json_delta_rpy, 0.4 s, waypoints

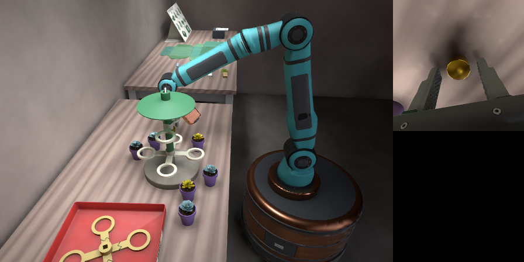R 658 -200 26, 0 0 -100, -88 -47 0, 51. Base. Camera 779 913 747, -18 -81 -56, -97 22 -1

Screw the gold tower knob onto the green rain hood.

{"arm": {"position": {"x": -0.3, "y": -0.3, "z": -9.0}}}
